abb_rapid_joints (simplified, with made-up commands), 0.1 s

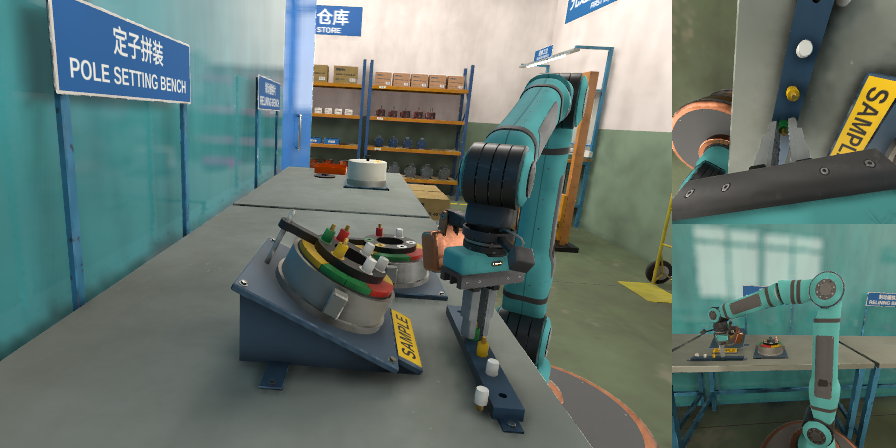R joints -80 -2 110 0 72 126, 157 556 33, 0 0 -100, 71 70 0, 14. Base. Camera 139 1194 321, 35 -91 -23, -93 -37 6
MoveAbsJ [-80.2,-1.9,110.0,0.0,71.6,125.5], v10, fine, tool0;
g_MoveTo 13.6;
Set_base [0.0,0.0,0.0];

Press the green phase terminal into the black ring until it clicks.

g_MoveTo 0.0;
Set_base [0.1,0.0,0.0];
